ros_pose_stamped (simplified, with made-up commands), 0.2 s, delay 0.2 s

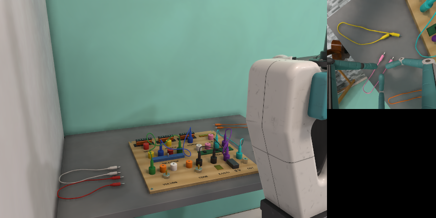R 489 -453 61, -1 1 -100, 93 36 -1, 25, tips 0 -19 167, 16 9 168, -17 10 167. Base. Camera -262 416 516, 86 -40 -31, -43 -90 -1
pose: {position: {x: 0.4886, y: -0.4531, z: 0.0605}, orientation: {x: -0.567, y: -0.824, z: 0.000, w: 0.007}}
gripper: {position: 0.0250}
thumb: {thumb_x: 0.0000, thumb_y: -0.0187, thumb_z: 0.1674}
index: {index_x: 0.0164, index_y: 0.0092, index_z: 0.1676}
middle: {middle_x: -0.0166, middle_y: 0.0098, middle_z: 0.1673}
base: {forward: 0.0000, left: 0.0000, turn_left: 0.000}

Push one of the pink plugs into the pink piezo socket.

pose: {position: {x: 0.4896, y: -0.4575, z: 0.0312}, orientation: {x: -0.564, y: -0.826, z: 0.002, w: 0.003}}
gripper: {position: 0.0248}
thumb: {thumb_x: 0.0000, thumb_y: -0.0193, thumb_z: 0.1675}
index: {index_x: 0.0163, index_y: 0.0090, index_z: 0.1676}
middle: {middle_x: -0.0161, middle_y: 0.0099, middle_z: 0.1672}
base: {forward: 0.0001, left: -0.0002, turn_left: 0.000}
